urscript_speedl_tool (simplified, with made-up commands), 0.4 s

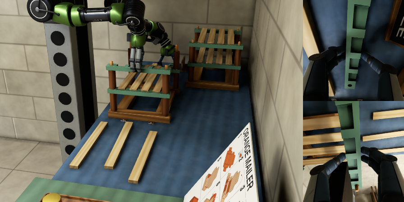R -54 452 1286, -3 100 -1, -21 -2 -98, 33, tips 0 -26 145, 12 24 146, -12 24 147. L 94 669 1852, 0 100 0, 96 0 -28, 35, tips 0 26 145, 12 -26 146, -12 -25 146. Base. Camera 688, 0 43 91, 100 0 0

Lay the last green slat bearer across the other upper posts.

right: speedl(in_tool([0.009, 0.009, -0.081, 0.00, 0.00, 0.00]), a=5)
right: rq_move(168)
right: set_thumb([0.000, -0.009, 0.000])
right: set_index([0.000, 0.013, 0.002])
right: set_middle([0.000, 0.011, 0.000])
left: speedl(in_tool([-0.003, -0.001, -0.030, 0.00, 0.00, 0.00]), a=5)
left: rq_move(221)
left: set_thumb([0.000, -0.008, 0.000])
left: set_index([0.000, 0.007, 0.001])
left: set_middle([0.000, 0.008, 0.000])
set_base([0.000, 0.000, 0.000])
